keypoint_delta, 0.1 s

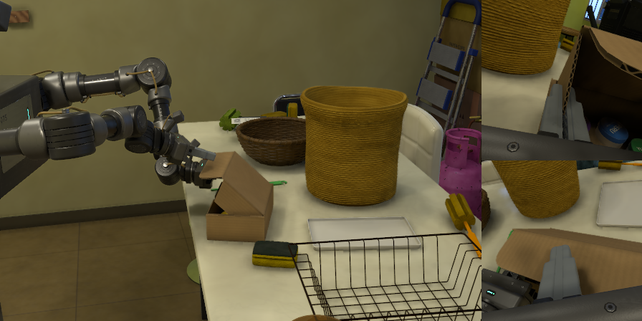R -94 596 1706, 86 40 33, 36 -1 -93, 0. L -21 695 1816, 99 4 -11, -11 -3 -99, 2. Base. Camera 800, -1 34 94, 100 2 0

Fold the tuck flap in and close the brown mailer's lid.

R532473493480534499481534500 L500501501500504504499504496 B500500500
